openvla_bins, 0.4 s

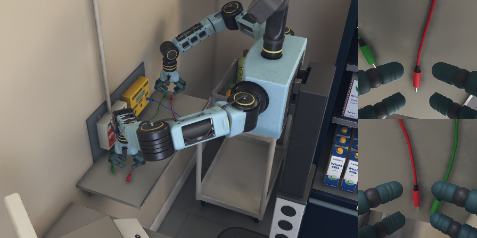R -38 -112 1937, 1 78 62, -99 -6 9, 25, tips 19 -21 109, 19 21 109, -19 20 109, -19 -20 109. L -182 173 1575, 1 79 61, 100 5 -8, 24, tips 19 20 109, 19 -20 109, -19 -20 109, -19 20 109. Camera 1152, -1 -79 -62

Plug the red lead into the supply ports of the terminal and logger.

129 134 133 128 126 126 57 128 128 128 128 128 128 128 128 128 128 128 128 128 134 133 129 130 131 56 128 128 128 128 128 128 128 128 128 128 128 128
